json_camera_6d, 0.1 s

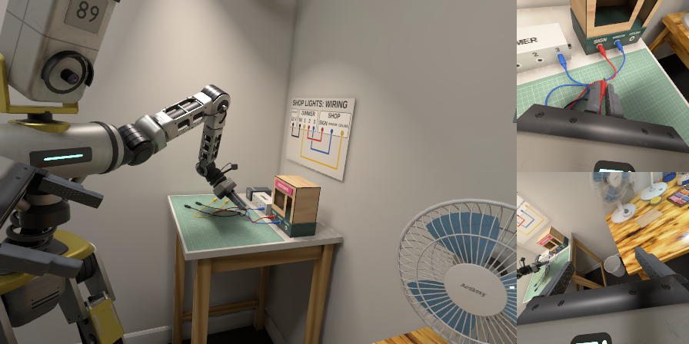R -221 71 362, 77 40 50, 24 53 -81, 110. L -64 133 1137, 68 73 0, -20 19 -96, 10. Base. Camera 1256, 9 -97 -21
{"right": {"position": [-0.221, 0.071, 0.362], "rotation": [0.590, -0.744, -0.314, 0.244, 0.534, -0.809], "gripper": 0.110}, "left": {"position": [-0.064, 0.133, 1.137], "rotation": [0.701, -0.655, -0.282, -0.205, 0.194, -0.959], "gripper": 0.010}, "base": [0.000, 0.000, 0.000]}

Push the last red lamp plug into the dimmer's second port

{"right": {"position": [-0.221, 0.071, 0.362], "rotation": [0.590, -0.744, -0.314, 0.243, 0.534, -0.809], "gripper": 0.110}, "left": {"position": [-0.061, 0.126, 1.167], "rotation": [0.714, -0.677, -0.178, -0.041, 0.213, -0.976], "gripper": 0.000}, "base": [0.000, 0.000, 0.000]}
